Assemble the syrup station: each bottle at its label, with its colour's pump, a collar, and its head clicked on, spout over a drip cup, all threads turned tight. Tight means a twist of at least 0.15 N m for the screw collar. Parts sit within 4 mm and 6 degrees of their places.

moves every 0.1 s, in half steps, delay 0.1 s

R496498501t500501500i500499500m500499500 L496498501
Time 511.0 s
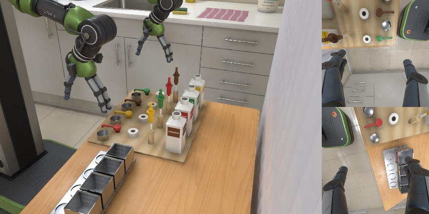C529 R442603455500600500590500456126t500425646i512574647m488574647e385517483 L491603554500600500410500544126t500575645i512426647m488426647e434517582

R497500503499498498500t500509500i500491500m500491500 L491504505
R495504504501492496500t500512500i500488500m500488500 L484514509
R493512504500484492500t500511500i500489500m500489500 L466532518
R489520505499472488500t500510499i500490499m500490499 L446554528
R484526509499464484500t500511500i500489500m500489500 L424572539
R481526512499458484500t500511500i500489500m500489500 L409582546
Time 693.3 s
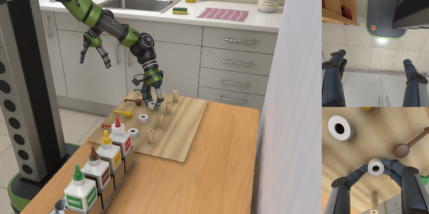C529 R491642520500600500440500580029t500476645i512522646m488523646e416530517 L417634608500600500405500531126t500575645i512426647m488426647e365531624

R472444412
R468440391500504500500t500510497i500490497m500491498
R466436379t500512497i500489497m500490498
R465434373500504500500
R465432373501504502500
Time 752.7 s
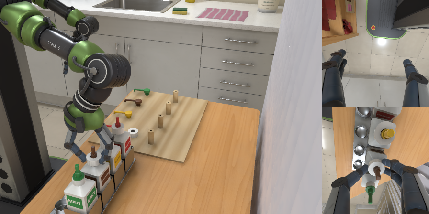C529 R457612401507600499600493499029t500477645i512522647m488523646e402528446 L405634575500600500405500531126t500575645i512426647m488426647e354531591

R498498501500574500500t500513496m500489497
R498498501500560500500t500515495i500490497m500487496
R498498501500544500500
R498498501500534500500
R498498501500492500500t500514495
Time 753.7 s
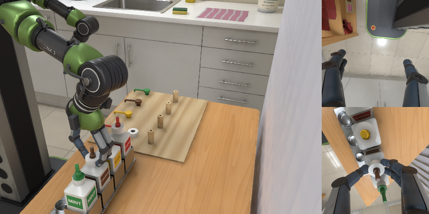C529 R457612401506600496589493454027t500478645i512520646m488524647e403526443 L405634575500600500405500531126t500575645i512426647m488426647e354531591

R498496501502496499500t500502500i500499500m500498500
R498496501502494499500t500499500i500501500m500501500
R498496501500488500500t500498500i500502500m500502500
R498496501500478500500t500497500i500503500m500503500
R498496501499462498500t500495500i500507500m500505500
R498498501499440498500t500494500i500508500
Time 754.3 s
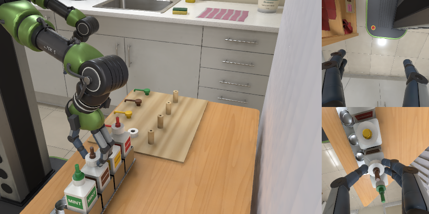C529 R457612401506600497591493458032t500475645i512522647m488526647e403526443 L405634575500600500405500531126t500575645i512426647m488426647e354531591

R498498501500422500500i500506500m500502500
R498500501500410500500t500498500
R498498501498406501500
R498498499498410501500
R496496501498420501500
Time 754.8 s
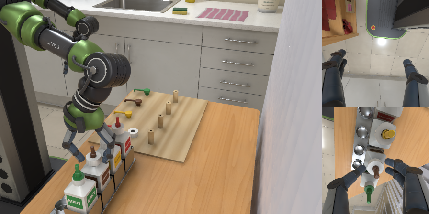C529 R458611401508600501599492510044t500469645i512530647m488530647e401529447 L405634575500600500405500531126t500575645i512426647m488426647e354531591

R498484501500444500500
R497468505500468500500
R503448516498480501500
R506436534498478501500
R511438551496470501500
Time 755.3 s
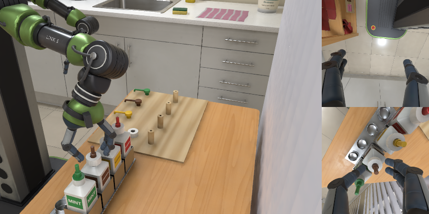C529 R457607401506600504588493546044t500469645i512530647m488530647e397532451 L405634575500600500405500531126t500575645i512426647m488426647e354531591

R513448565496464501500
R516466575496458501500
R517482580498454501500
R519492584498452501500
R519498586498450501500
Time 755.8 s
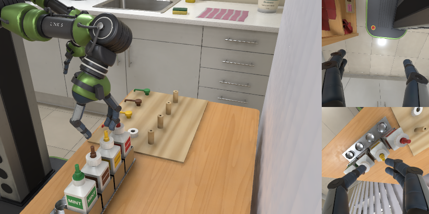C529 R461598414505600503574495567044t500469645i512530647m488530647e392536459 L405634575500600500405500531126t500575645i512426647m488426647e354531591

R519498586496450501500
R519498586498450501500
R517500587498450501500
R517500587498450501500
R517502587498450501500
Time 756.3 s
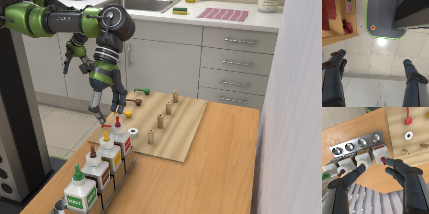C529 R465598431503600502547497588044t500469645i512530647m488530647e388538466 L405634575500600500405500531126t500575645i512426647m488426647e354531591

R519506584498450501500
R517528580498452501500
R517552578498454501500
R517580580498454501500
R518596582500452500500
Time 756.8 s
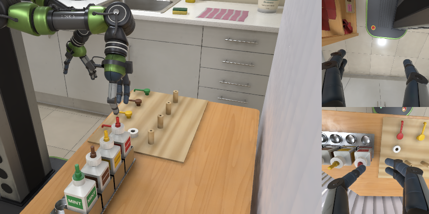C529 R469602448502600501514499599044t500469645i512530647m488530647e385539471 L405634575500600500405500531126t500575645i512426647m488426647e354531591

R519604584500450500500
R517608585500450500500
R516606583500452500500
R516598577500456500500
R512578561500464500500
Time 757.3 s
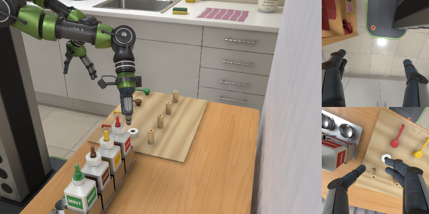C529 R472620463500600500483500599044t500469645i512530647m488530647e388538475 L405634575500600500405500531126t500575645i512426647m488426647e354531591

R509556545500474500500
R504532526502484499500
hold
R499504504
hold
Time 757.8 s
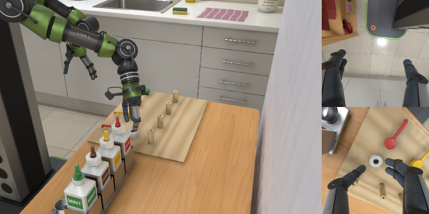C529 R475634473499600500463499593044t500469645i512530647m488530647e394536478 L405634575500600500405500531126t500575645i512426647m488426647e354531591

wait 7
R498498499
hold
hold
R498500499
hold
hold
hold
R498506501498500499500
R498516501
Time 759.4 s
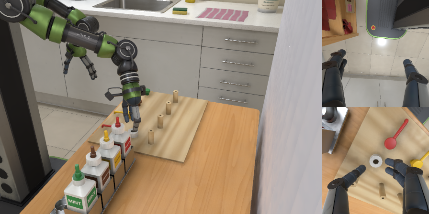C529 R475634473500600501463499593044t500469645i512530647m488530647e394536478 L405634575500600500405500531126t500575645i512426647m488426647e354531591

R498530501
R500540500
R499540498
R499534498
hold
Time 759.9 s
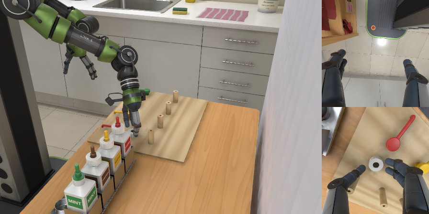C529 R475640473500600500463500593044t500469645i512530647m488530647e399533479 L405634575500600500405500531126t500575645i512426647m488426647e354531591

hold
R498502501
hold
hold
hold
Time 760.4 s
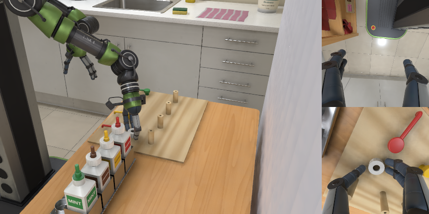C529 R475643473500600500463500593044t500469645i512530647m488530647e402532479 L405634575500600500405500531126t500575645i512426647m488426647e354531591

R498500501t500508500i500495500m500494500
Rt500510500
Rt500504500i500495500
R498500499t500504500i500495500m500494500
Rt500499500i500494500
R498498499t500503499i500498499m500498499
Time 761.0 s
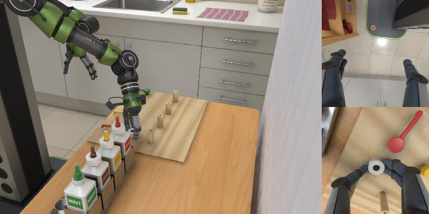C529 R475643473500600500463500593032t500476645i512525647m488524647e403532480 L405634575500600500405500531126t500575645i512426647m488426647e354531591

R497486497t500508497i500496498m500496498
R496470493t500514495i500493497m500493497
R493444475500498500500i500491497m500491497
R485422456t500511497
R481402437500496500500m500490497
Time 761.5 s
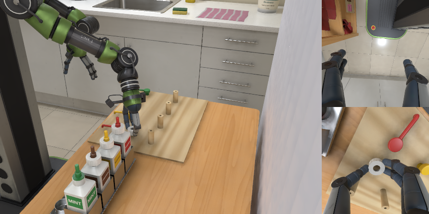C529 R475639472500600500462500593028t500479644i512524646m488523646e398534478 L406634575500600500405500531126t500575645i512426647m488426647e354531591

R478392425
R476386419500496500500
R476384418500496500500
R476382418500496500500
R478386417500496500500
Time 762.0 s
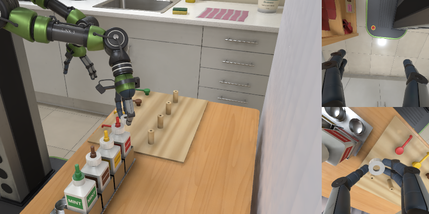C529 R471618458500600500460500592028t500478644i512524646m488523646e381540473 L405634575500600500405500531126t500575645i512426647m488426647e354531591

R478398419500496500500
R478414419500496500500
R474440405501494502500
R472464390501494502500
R467482374501494502500
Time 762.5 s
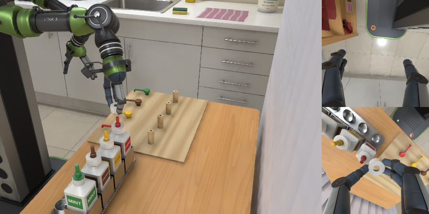C529 R467599441500600501457499590028t500478644i512524646m488523646e374541471 L405634575500600500405500531126t500575645i512426647m488426647e354531591

R465492367500494500500
R464494363500494500500
R464496363500494500500
R464496363500494500500
R462496363498492501500
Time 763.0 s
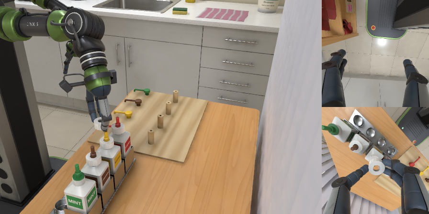C529 R460597415499600502453498588028t500478644i512524646m488523646e375541466 L405634575500600500405500531126t500575645i512426647m488426647e354531591

R463496369
R466496379498494501500
R474496404500496500500
R480498431500496500500
R488498460
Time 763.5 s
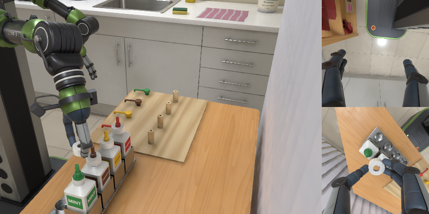C529 R454596389499600502450497586028t500478644i512524646m488523646e379539458 L405634575500600500405500531126t500575645i512426647m488426647e354531591

R492498481
hold
hold
hold
hold
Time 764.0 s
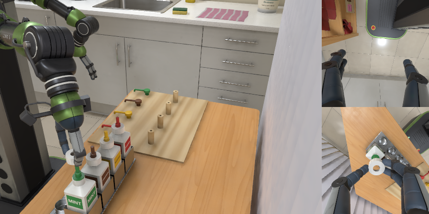C529 R452596384499600502449498586028t500478644i512524646m488523646e380538456 L405634575500600500405500531126t500575645i512426647m488426647e354531591

hold
R499498504
hold
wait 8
R500510500
R500522500
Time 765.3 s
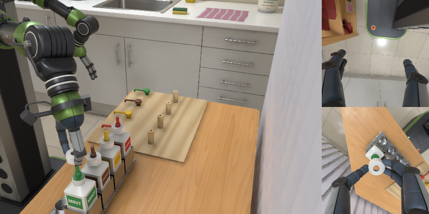C529 R452596384499600502449498586028t500478644i512524646m488523646e380538456 L405634575500600500405500531126t500575645i512426647m488426647e354531591

R499540498
R499550498
R499550498
R498544501
R498530501
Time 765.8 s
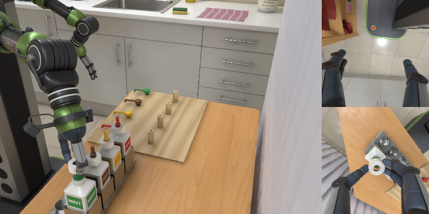C529 R453604384499600502449497586028t500478644i512524646m488523646e381538455 L405634575500600500405500531126t500575645i512426647m488426647e354531591

R499520502
R498512501
R498508501
R498506501
R498506501
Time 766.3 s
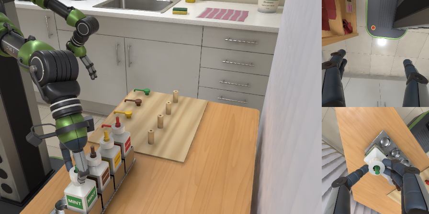C529 R453609384499600502449498586028t500478644i512524646m488523646e381538455 L405634575500600500405500531126t500575645i512426647m488426647e354531591

hold
hold
hold
R498502501500512500500t500512496i500490497m500490497
R498502501500526500500m500489497
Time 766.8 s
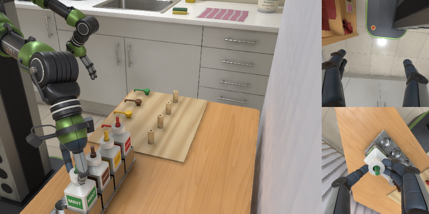C529 R453609384499600502449498586028t500478644i512523646m488523646e381538455 L405634575500600500405500531126t500575645i512426647m488426647e354531591

R496504501500548500500
R496504501500570500500t500513496
R496504501500596500500
R498500501500616500500
R498500501500628500500
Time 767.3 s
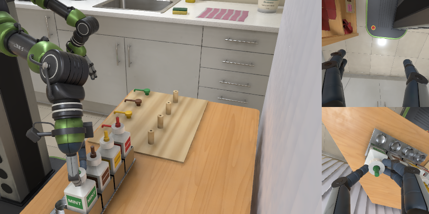C529 R452610384500600503489497599028t500478644i512523646m488523646e384537454 L405634575500600500405500531126t500575645i512426647m488426647e354531591

R496498501502636499500
R496498501502638499500
R497500503504638499500
R497500503504638499500
R497500505503638497500
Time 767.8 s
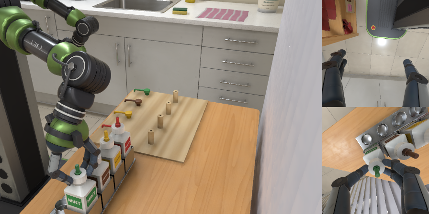C529 R452610384505600503573494568028t500478644i512523646m488523646e395531446 L405634575500600500405500531126t500575645i512426647m488426647e354531591

R497498505504638499500
R499498504502638499500
R499498504502638499500
R501500504502638499500
R501500504504638499500
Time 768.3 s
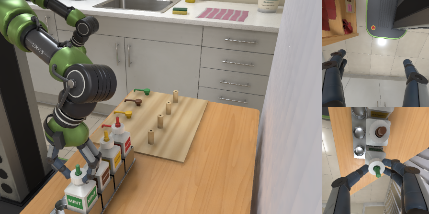C529 R452610384506600497598493479028t500479644i512524646m488523646e404523436 L405634575500600500405500531126t500575645i512426647m488426647e354531591

R501500504503638497500
R501500504501640498500
R503498503501640498500
R502498501501640498500
R502500501501638496500
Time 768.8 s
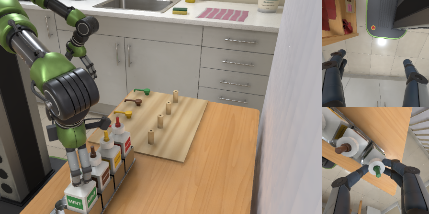C529 R452611385501600492539493408028t500479644i512524646m488523646e404520430 L405634575500600500405500531126t500575645i512426647m488426647e354531591

R502500501501638496500
R502500501501638496500
R502500499501640496500
R502500499499640496500
R502500499499640496500
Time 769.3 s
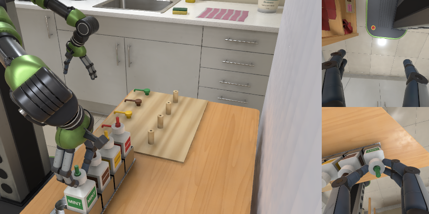C529 R453611385495600494447492415028t500479644i512524646m488523646e394527435 L405634575500600500405500531126t500575645i512426647m488426647e354531591

R501498498499640496500
R499498498499640496500
R499500498497636497500
R499500498497622497500
R500498500497604497500
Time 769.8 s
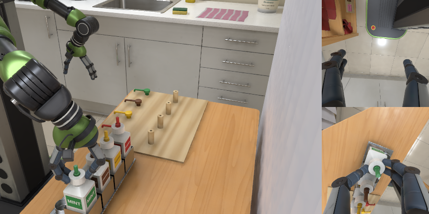C529 R453611384492600501400492495028t500479644i512524646m488523646e385535445 L405634575500600500405500531126t500575645i512426647m488426647e354531591

R500498500498578499500
R500498500498554499500
R500498500498532501500
hold
hold
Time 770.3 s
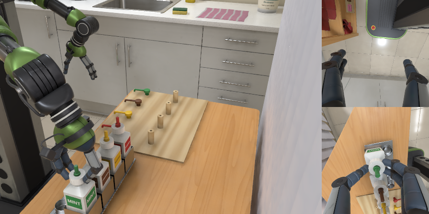C529 R453611384494600503409493540028t500479644i512524646m488523646e382537451 L405634575500600500405500531126t500575645i512426647m488426647e354531591

hold
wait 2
R499498502500496500500t500506499i500494499m500494499
R499496502500490500500t500499500i500499500m500499500
R499496502500478500500t500499500i500501500m500501500
R498498501500462500500t500498500i500503500m500503500
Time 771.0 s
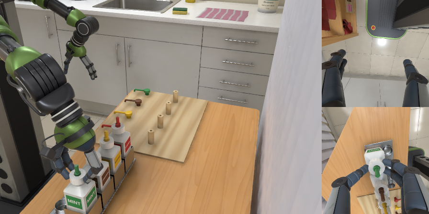C529 R453611384494600503409493540028t500478645i512524646m488523646e382537451 L405634575500600500405500531126t500575645i512426647m488426647e354531591

R499498502502440499500t500497500i500504500m500504500
R499498502502418499500
R499498502500394500500i500501500
R499498502500376500500t500498500
R501498504501362498500t500497501m500501500
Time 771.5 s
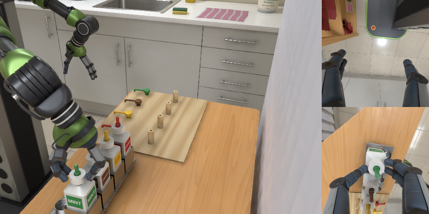C529 R453611384493600501400492505036t500474645i512528647m488527647e383535447 L405634575500600500405500531126t500575645i512426647m488426647e354531591

R501498504501356498500
R499496504501354498500i500501500
R499496504502354499500t500499500
R497496505502354501500
R497496503502354501500
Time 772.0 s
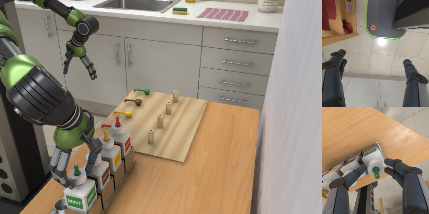C529 R453611384496600493447492416040t500471646i512528647m488528647e392529437 L405634575500600500405500531126t500575645i512426647m488426647e354531591

R497496503502354501500
R497496503502354501500
R495496504501354502500
R495496504501354502500
R497496503501354502500
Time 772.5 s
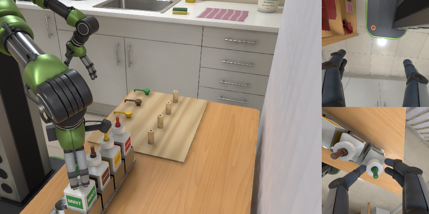C529 R452611384504600493544492411041t500471645i512529647m488528647e403520430 L405634575500600500405500531126t500575645i512426647m488426647e354531591

R497498503501354502500
R496498501499354502500
R496498501499354502500
R498496499499354502500
R498498499499354502500
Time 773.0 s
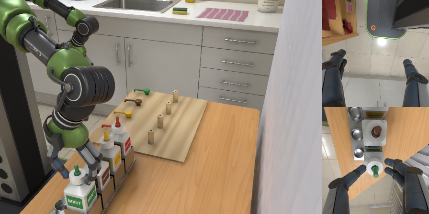C529 R452611384508600499598492480041t500471645i512529647m488528647e404522435 L405634575500600500405500531126t500575645i512426647m488426647e354531591

R498498501498354501500
R498498501498354501500
R498498501498354501500
R500498500498354501500
R500498500498354499500
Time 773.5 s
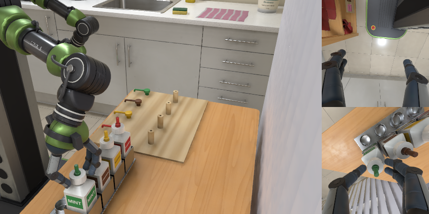C529 R452611384505600506568492573041t500471645i512529647m488528647e395531446 L405634575500600500405500531126t500575645i512426647m488426647e354531591

R500498500498356499500
R500498500497372497500
R499496498497392497500
R499496498497422497500
R500498500499446496500
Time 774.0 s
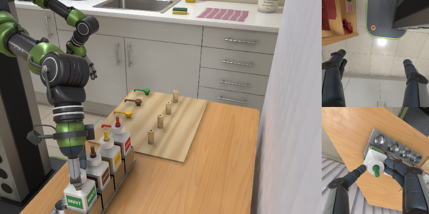C529 R452611384497600507471492595041t500471645i512529647m488528647e385536452 L405634575500600500405500531126t500575645i512426647m488426647e354531591

R500498500499470498500
hold
hold
hold
hold
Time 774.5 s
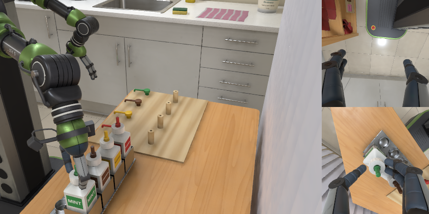C529 R453611384496600506449493586041t500471645i512529647m488528647e383537453 L405634575500600500405500531126t500575645i512426647m488426647e354531591

R499500502500504500500t500504500i500496500m500496500
R499500502500508500500t500505500i500495500m500495500
R498500501500518500500t500505500i500495500m500495500
R498500501500530500500t500505500i500495500m500495500
R498500501500548500500t500501500i500495500m500495500
R496500501500568500500t500505498i500496499m500496499
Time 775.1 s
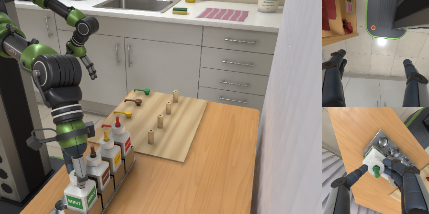C529 R452611384497600506457493590032t500475646i512524647m488524647e384537453 L405634575500600500405500531126t500575645i512426647m488426647e354531591

R496500501500594500500t500511496i500493497m500492497
R496500501500616500500t500516494i500490496m500489496
R498498501498630501500
R498498501498634501500i500489497m500488496
R496496501498636501500t500514496
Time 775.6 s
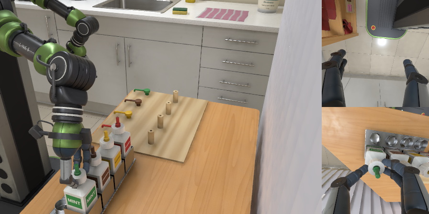C529 R452611384501600508510492599029t500477644i512523646m488523646e389535450 L405634575500600500405500531126t500575645i512426647m488426647e354531591

R496496501499636502500
R497498503499638502500
R499498502501638502500
R497498505501638502500
R499498504502636501500
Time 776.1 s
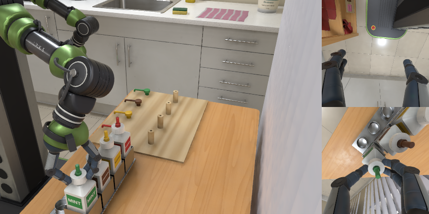C529 R452611384507600502591493541028t500477645i512523646m488522646e400527441 L405634575500600500405500531126t500575645i512426647m488426647e354531591

R499498504502636501500
R499498504502636499500
R499498504502638499500
R501498504502638499500
R501498504502638499500
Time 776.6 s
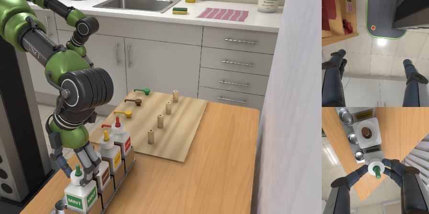C529 R452611384506600496586493450028t500477645i512523646m488522646e406519432 L405634575500600500405500531126t500575645i512426647m488426647e354531591

R501498502502638499500
R501498502501638498500
R501498502501636498500
R501498502501636498500
R501498502499636498500
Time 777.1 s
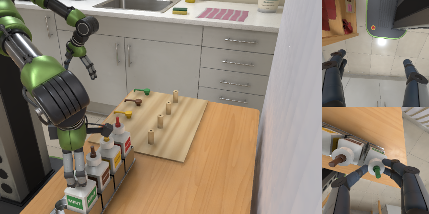C529 R452611384501600493518493402029t500477645i512523646m488522646e400522430 L405634575500600500405500531126t500575645i512426647m488426647e354531591

R501498502499638498500
R501498502499638498500
R501498502501638498500
R498498501501636498500
R498498501499636498500
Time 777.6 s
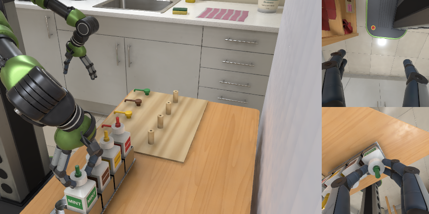C529 R453611384494600495424492435029t500477645i512523646m488522646e389531439 L405634575500600500405500531126t500575645i512426647m488426647e354531591

R498500501499634498500
R500498500498622499500
R501498502498604499500
R501498502498578499500
R500498500498554499500
